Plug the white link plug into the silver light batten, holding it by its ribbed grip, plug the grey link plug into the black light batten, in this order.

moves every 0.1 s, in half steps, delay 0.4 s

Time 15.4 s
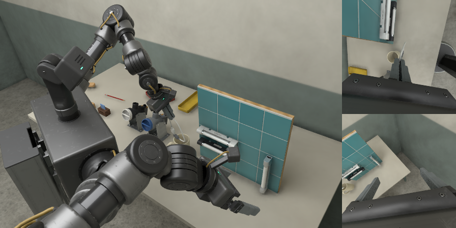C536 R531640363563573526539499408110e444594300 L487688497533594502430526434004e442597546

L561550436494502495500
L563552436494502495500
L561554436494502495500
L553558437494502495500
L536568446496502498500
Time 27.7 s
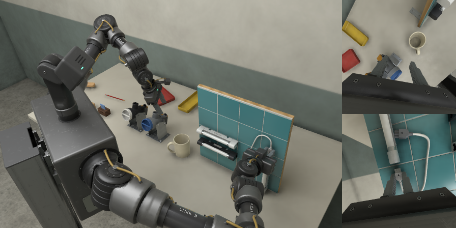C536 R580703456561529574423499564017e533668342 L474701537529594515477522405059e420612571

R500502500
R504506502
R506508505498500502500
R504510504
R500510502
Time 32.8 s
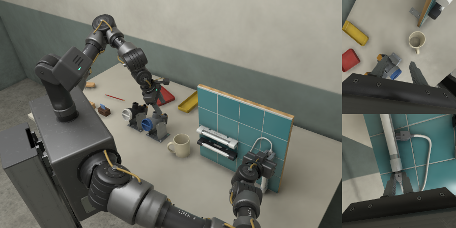C536 R580707457562525574424500565017e533673343 L473700536530594515477522405059e420612571

hold
R506506503498500502500
R504502502496500504500
R504498502
hold
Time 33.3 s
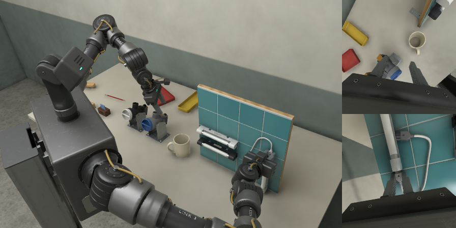C536 R581707457562527574423500564017e533672343 L473701536529594515477522405059e420612571

hold
hold
R502494502502500498500
R500492500504502496500
R496490498
R492490495502500498500
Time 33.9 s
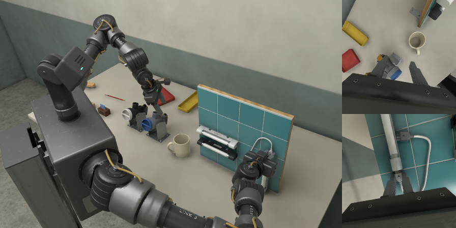C536 R580707457561530573423500564017e533671342 L474701536529594515477522405059e420612571

R492492495
R494496497
hold
hold
hold
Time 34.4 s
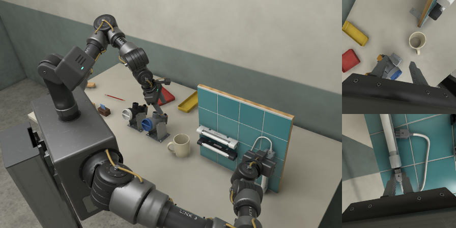C536 R580705456562527574424500565017e533671342 L474701537529594515477522405059e420612571

hold
hold
R498502498
R496506498
R496508498502498498500
R498508498
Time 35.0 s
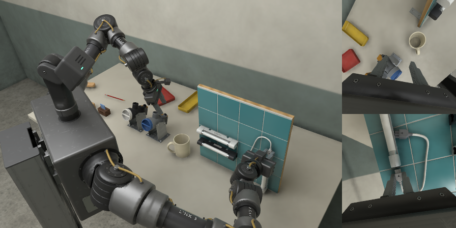C536 R579705456562527574424500565017e532671341 L474701537529594515477522405059e420612571

R500508498500500500500
R500506500
R500506502
R500506502
hold
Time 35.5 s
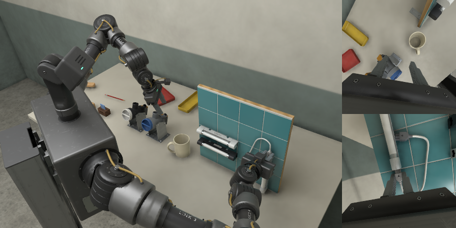C536 R579706455562526574423500564017e532673341 L474701537529594515477522405059e420612571

R502508502
R502510502
R502512502
hold
R500508500
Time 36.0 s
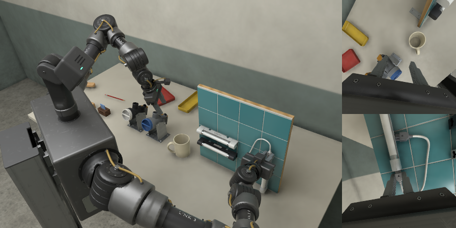C536 R579707456562526574423500564017e532673341 L474701537529594515477522405059e420612571

hold
hold
R500510500
R500514498
R498518498
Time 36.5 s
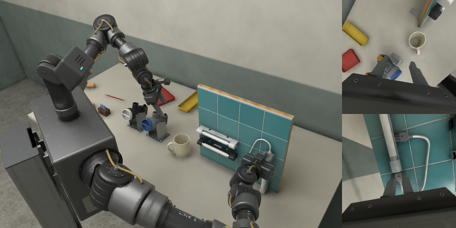C536 R579707456562525574423500564017e532674341 L474701537529594515477522405059e420612571

R498522498
R498526500
R498530500
R500534500
R498532500
R500538498
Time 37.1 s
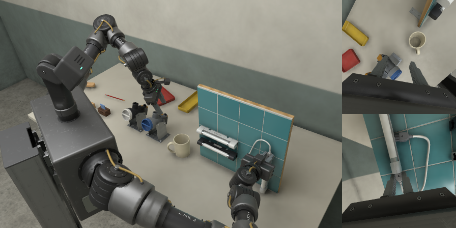C536 R579708456562524574423500564017e531675342 L473701537529594515477522405059e420612571

R500542498
R506504501500500500500
hold
hold
hold
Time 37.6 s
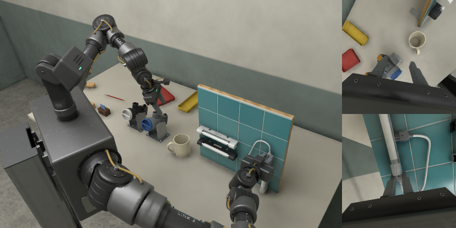C536 R579709456563522575423500564017e531676342 L473701536530594515477522405059e420612571

hold
hold
hold
R506500501
R506496501
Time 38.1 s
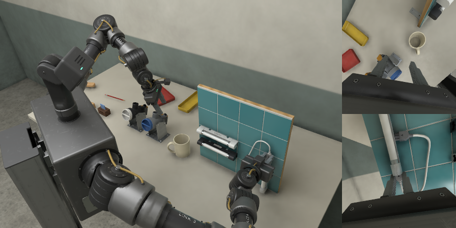C536 R579709456562522575423500564017e531677342 L474701537529594515477522405059e420612571

hold
hold
hold
R506498501
R506500501500502500510
R506502501
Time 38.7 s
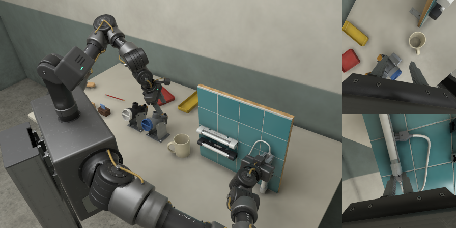C536 R579709456562523575423500564017e531676341 L474701537529594515477522405059e420612571

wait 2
R496498500502500498509
R487494487
R477494473500500500514
R462500462
R450510458500500500506
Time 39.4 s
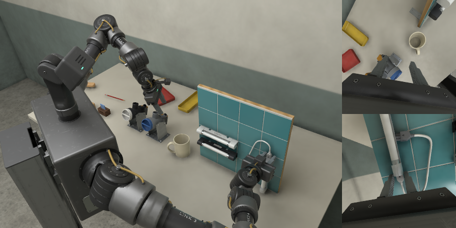C536 R580709456563523574424500565027e531676342 L474701537529594515477522405059e420612571

R447530466e479514472
R452546479e483524488
R461548488
R473536493
R484520496
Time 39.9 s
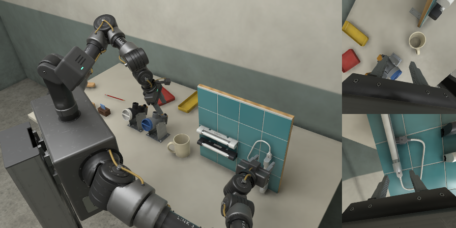C536 R574709450563523574424500565055e527677335 L474701537529594515477522405059e420612571

R494506499500500500503
hold
hold
hold
hold
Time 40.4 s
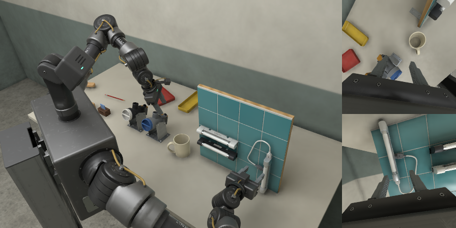C536 R564719445563522574424500565055e524682333 L474701537529594515477522405059e420612571

hold
R498504502493500489500
R497508506484500478495
R497512508475500469500
R499516508470502461492
R497518510467504456500
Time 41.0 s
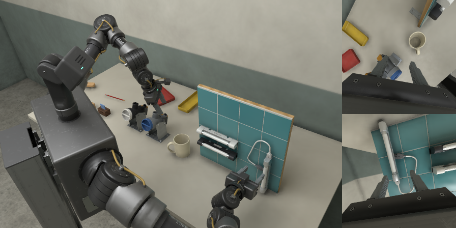C536 R564719445563522574424501565058e524682333 L474701537529594515477522405059e420612571

R497518510464504458500e498542540
R497516512462504458500e498538540
R499516512462504458496e495540544
R498518514462506460500
R500516516460506461500
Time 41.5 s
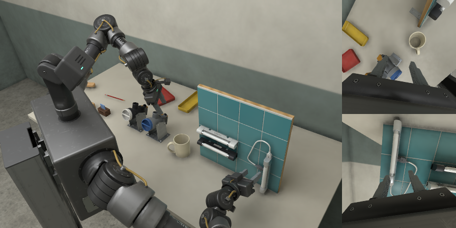C536 R563722447571518568431540560050e523690339 L474701537529594515477522405059e420612571

R502518518458506461500
R504516519460506461496
R504516519460508463500
R502516516460508465500e475544544
R501512512467508472500e470542531
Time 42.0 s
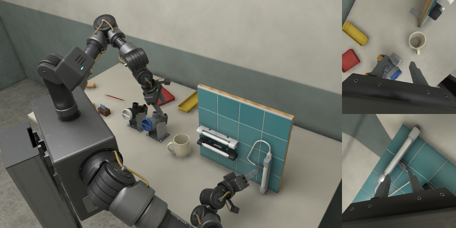C536 R563727451579514560455579541046e522700350 L474701537529594515477522405059e420612571

R499508508478506481500e472534517
R502504504487504491500e483520508
R500502502494500495500
R500502500498500498500
hold
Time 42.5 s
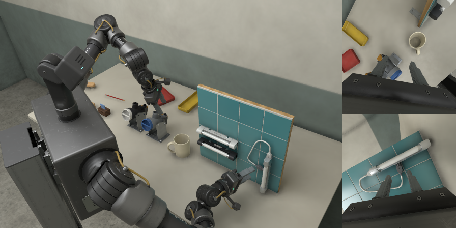C536 R563731455585508552483598513042e517711361 L474701537529594515477522405059e420612571

hold
hold
R508500503502494496494
R519500508505486494488
R531502515507480493500
R536504520509478493500
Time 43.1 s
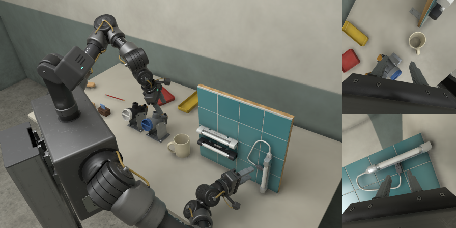C536 R563731456586507551487599509042e514713362 L474701537529594515477522405059e420612571

R534504522
R526502519
R516498516500498500500
R509498509
hold
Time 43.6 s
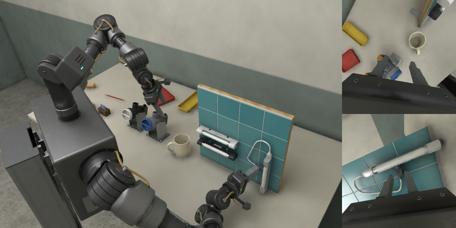C536 R570732459579499562491599513030e517709359 L474701537529594515477522405059e420612571

R502500500
R500500498500500500470
R500500500
hold
hold
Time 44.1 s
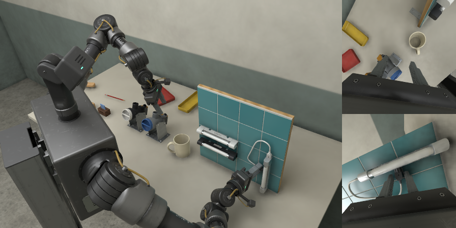C536 R573732462578499563491599513030e519708362 L474701537529594515477522405059e420612571

hold
hold
hold
hold
R492498495509498507500
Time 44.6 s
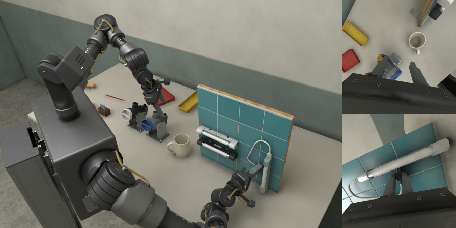C536 R573732462578499563491599513017e519708362 L474701537529594515477522405059e420612571

R487498493520496516500
R483500492529494525500e498498482
R482498496537494532500
R484496500540494537500
R486496502540492537500
R486498500540492537500
R486498500540492537500
R486498500540492537500e495500487
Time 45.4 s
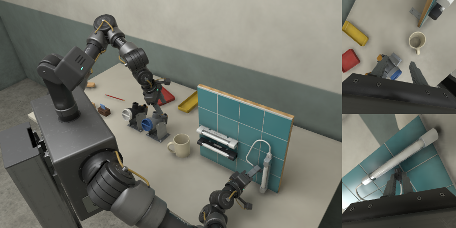C536 R570732461576500565474591531017e518708358 L474701537529594515477522405059e420612571

R486498500538492536500e497498490
R486498500538492538500e495498487
R486498502538492540500e493500487
R486498500538494540500e493502487
R486498500536494540500
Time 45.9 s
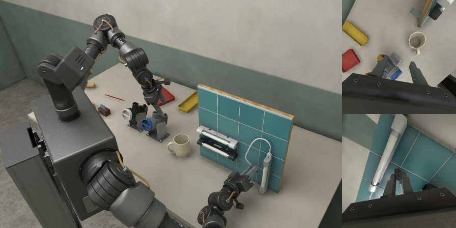C536 R567731461571500570444561557017e516709354 L474701537529594515477522405059e420612571

R488496503536492540500
R489496505536492540500
R491500505536494540500
R493500509534494542500
R495500511534492542500e502498500
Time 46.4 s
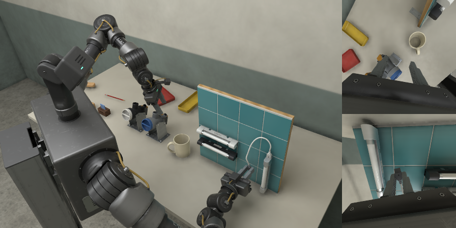C536 R563731461567500574428521566017e514709351 L474701537529594515477522405059e420612571

R496500514534492542500
R498500514533492544500
R496498514531494544500
R496498514531494544500
R495500513531494544500
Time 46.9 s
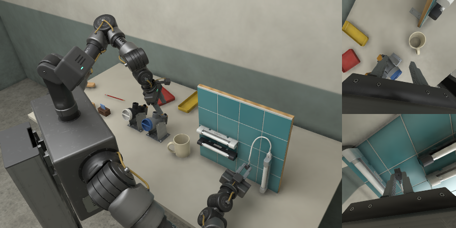C536 R561730463562501579426467559017e513710350 L474701537529594515477522405059e420612571

R496500514531492544500
R496500514531492546500e502500504
R496500514529494545500
R496498514527494545500
R496498514529492545500
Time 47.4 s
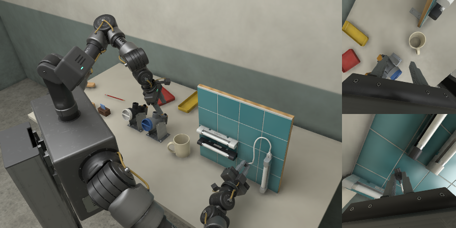C536 R560730467557501582445427539017e512711350 L474701537529594515477522405059e420612571

R497500512527492545500
R497500510522496535500
R497500506516498524500
R498500504509498513500
R500500502503498506500
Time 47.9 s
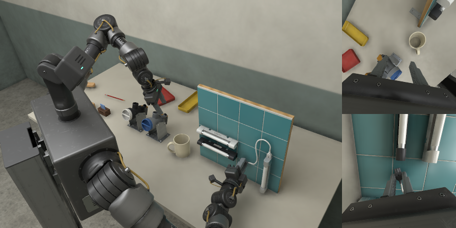C536 R559730471551501586479403513017e512712352 L474701537529594515477522405059e420612571

hold
hold
hold
hold
hold
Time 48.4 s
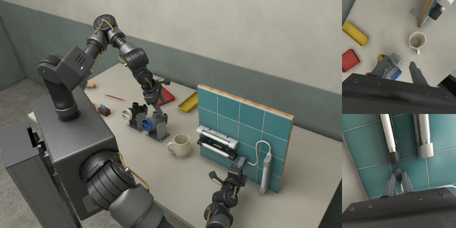C536 R558730472548500587499400501017e511714352 L474701537529594515477522405059e420612571

R498498504502500502500
R493496509504500504500
R491498511e503500506
R491498509
R493500507
R491500505
R493500505
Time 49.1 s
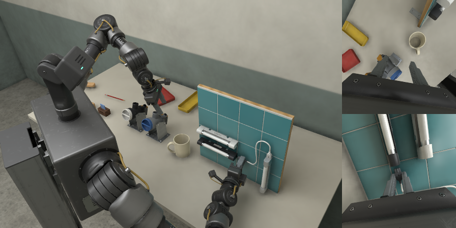C536 R558730473548500588501400499017e511714353 L474701537529594515477522405059e420612571

R495500506
R497500508
R495500508
R495500510
R495498510
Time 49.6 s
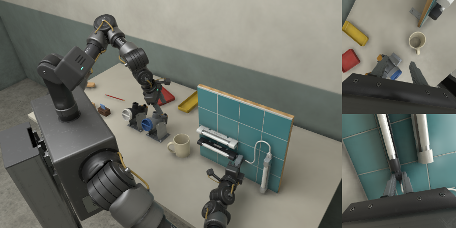C536 R556730475549500587501400499017e511714354 L474701537529594515477522405059e420612571

R495498510
R495498511
R493498511
R491498509
hold
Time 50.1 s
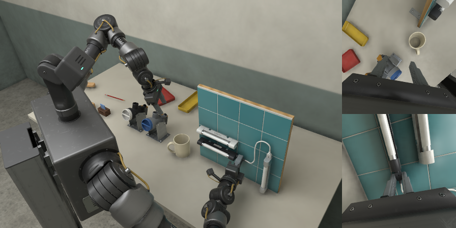C536 R556730475549500587501400499017e510715355 L474701536529594515477522405059e420612571

hold
hold
R493498507
R491498509
R487498513
R482498516
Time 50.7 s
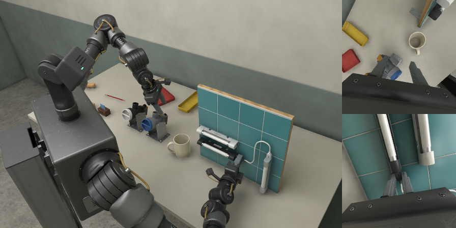C536 R556730476549500587501400499017e510715355 L474701536529594515477522405059e420612571

R480498518
R478498520
R476498521
R473498523
R475498523
R471498525
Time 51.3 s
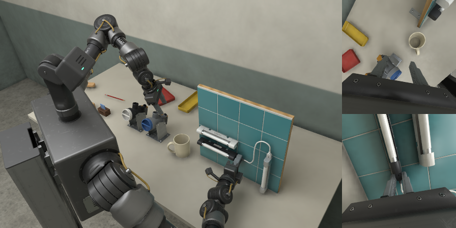C536 R555730476550500586501400499017e510716356 L474701536529594515477522405059e420612571

R467498529
R495498506500500500500 B500500500
hold
hold
hold
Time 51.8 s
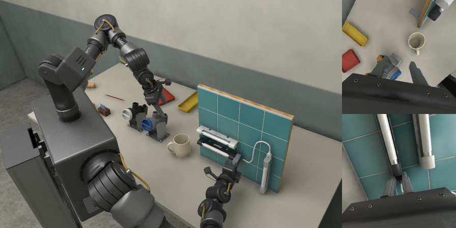C536 R555730477552500586501400499017e509717357 L475701536529594515477522405059e420612571

hold
R496498504 L500500500
hold
R498498502
R502498500
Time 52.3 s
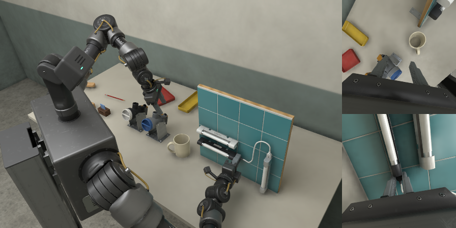C536 R554730477552500585501400500017e508717357 L474701537529594515477522405059e420612571

R502498498
hold
hold
hold
R500498500
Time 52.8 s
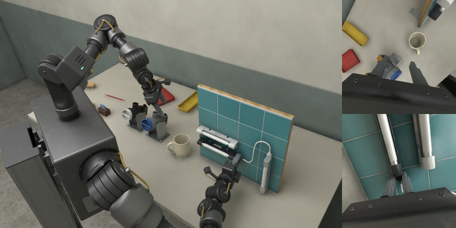C536 R554730477552500586501400499017e508717357 L474701536529594515477522405059e420612571

R498498502500500500510
hold
R498498502
hold
R496500496500500500516
R481500470
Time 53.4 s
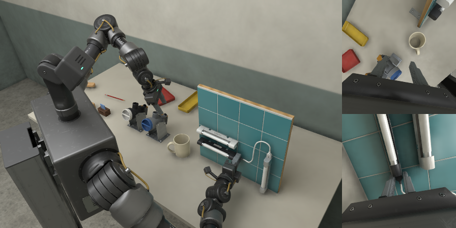C536 R554730477551500586501400499027e509717357 L474701536529594515477522405059e421612571

R464502440500500500517
R452500422e478488427
R456498427e479484431
R471500455e486490458
L500500502
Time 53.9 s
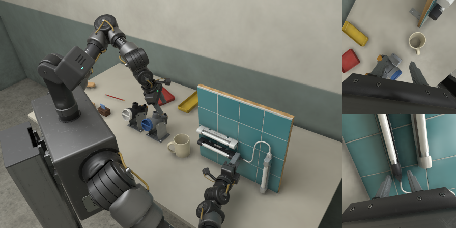C536 R552730473551500586501400500050e508717355 L474701537529594515477522405059e421612571

R500500502
hold
hold
hold
hold
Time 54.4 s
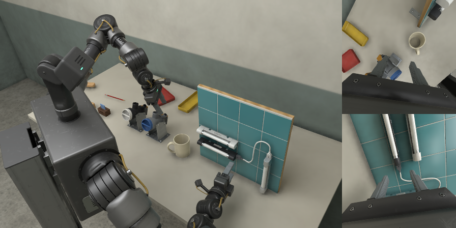C536 R544730461551500586501400500058e504715341 L474701536529594515477522405059e420612571

R500500500
hold
hold
hold
hold
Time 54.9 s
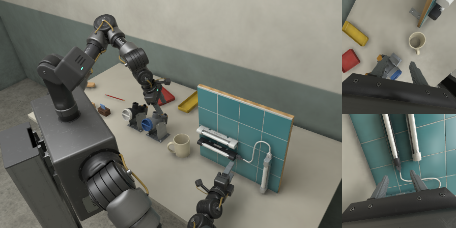C536 R544730461551500586501400499058e504715341 L474701536529594515477522405059e420612571

hold
hold
hold
hold
hold
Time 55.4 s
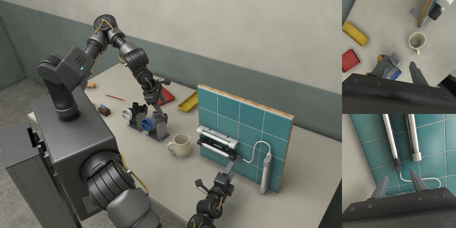C536 R544730461551500586501400499058e504715341 L474701536529594515477522405059e420612571

hold
hold
hold
hold
hold
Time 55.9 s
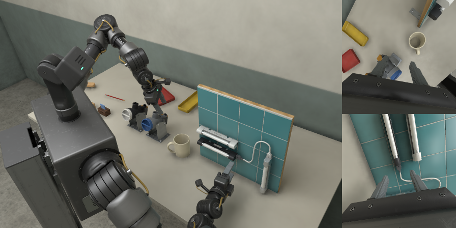C536 R544730461551500586501400499058e504715341 L474701537529594515477522405059e420612571

done
